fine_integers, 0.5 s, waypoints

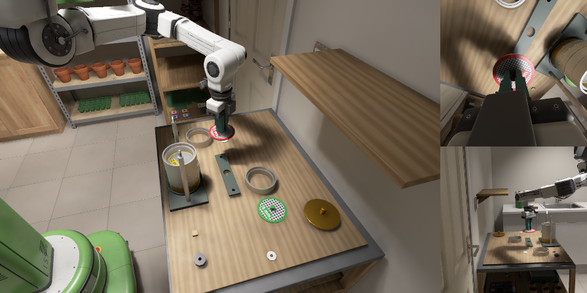R 735 -60 157, 0 1 -100, -88 -48 0, 12. Base. Camera 467 -651 658, 30 68 -67, 91 -42 -2
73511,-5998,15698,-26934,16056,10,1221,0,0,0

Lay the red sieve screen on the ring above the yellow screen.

64044,-11873,19771,-27118,15878,-16,37,-2,-1,-5
